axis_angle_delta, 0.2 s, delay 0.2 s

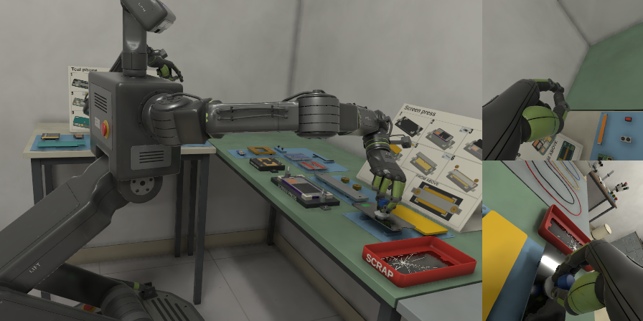R 474 -501 55, -21 -6 -98, -32 -94 13, 5, tips 16 36 124, 24 55 125, 7 57 125, -10 43 56, -22 42 51. L 327 468 230, 31 15 -94, -85 -39 -34, 0, tips 33 -78 94, 29 -110 121, 5 -40 64, -10 -37 59, -22 -38 55. Base. Camera -331 -1019 403, 55 78 -28, 83 -55 8

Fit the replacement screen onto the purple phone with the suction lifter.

right position: 0.0 0.1 1.2; gripper: 0.0; thumb: 0.2 1.7 -0.6; index: -0.2 -0.7 -0.3; middle: -0.2 -1.2 -0.6; ring: 0.0 0.0 0.0; little: 0.0 0.0 0.0
left rotation: -0.05 -1.00 -0.01 0.1; thumb: 0.0 0.0 0.1; index: 0.0 0.0 0.0; middle: 0.0 0.0 0.0; ring: 0.0 0.0 0.0; little: 0.0 0.0 0.0
base: 0.0 0.0 0.0
